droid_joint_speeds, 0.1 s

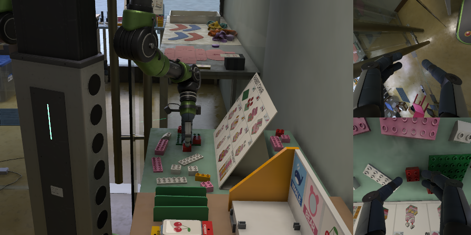R joints 9 -21 88 -21 -101 -31, 215 -282 804, 0 0 -100, 91 41 0, 39, tips 0 -29 145, 12 27 146, -12 27 146. L joints -12 -28 119 0 -99 0, 335 167 954, 52 -11 -85, -83 17 -53, 41, tips 0 29 145, 12 -28 147, -12 -28 147. Torso joints 816. Base. Camera -1048 -775 1436, 85 36 -37, 40 -92 2

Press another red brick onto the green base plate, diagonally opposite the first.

[0.00, 0.00, 0.00, 0.00, 0.00, 0.00, 0.69, 0.000, 0.000, 0.000, 0.000, 0.000, 0.000, 0.000, 0.000, 0.000, 0.00, 0.00, 0.00, 0.00, 0.00, 0.00, 0.68, 0.000, 0.000, 0.000, 0.000, 0.000, 0.000, 0.000, 0.000, 0.000, 0.000, 0.000, 0.000, 0.00]
